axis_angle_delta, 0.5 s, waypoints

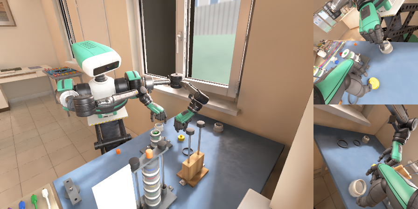R 319 293 69, 1 0 -100, 67 74 1, 49, tips 15 3 124, 15 90 126, 6 44 74, -10 40 66, -22 39 60. L 467 371 65, 0 0 -100, 19 98 0, 12, tips 15 -28 125, 15 -66 125, 6 -44 74, -10 -40 66, -21 -39 60. Base. Camera 1146 -37 583, -85 33 -41, 38 92 -5

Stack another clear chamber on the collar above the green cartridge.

right position: 0.0 -0.2 -3.4; gripper: 4.8; thumb: 0.0 0.0 0.0; index: 0.0 0.0 0.0; middle: 0.1 0.0 0.0; ring: 0.0 0.1 -0.1; little: 0.0 0.0 0.0
left position: 0.0 0.0 0.0; thumb: 0.0 0.0 0.0; index: 0.0 0.0 -0.1; middle: 0.0 0.0 0.0; ring: 0.0 0.0 0.0; little: 0.0 0.0 0.0
base: 0.0 0.0 0.0
